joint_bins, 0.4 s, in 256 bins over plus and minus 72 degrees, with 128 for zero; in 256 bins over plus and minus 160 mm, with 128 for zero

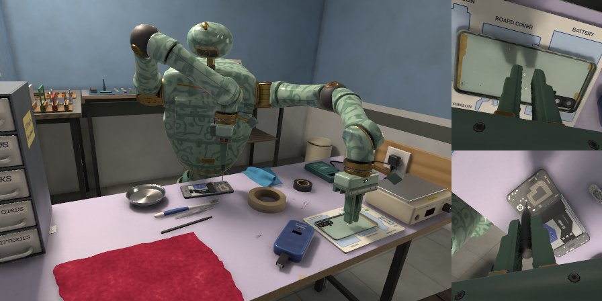R joints 148 -3 -123 96 -68 70 156, 479 40 97, 1 -1 -100, 99 -17 1, 11. L joints 122 36 -121 57 -95 83 16, 707 358 34, 12 2 -99, 39 -92 3, 12. Torso joints 140. Base. Camera 1282 -34 419, -94 9 -34, 8 100 5

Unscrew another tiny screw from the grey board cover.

128 128 128 128 128 128 128 0 131 128 128 128 128 132 126 28 128 128 128 128
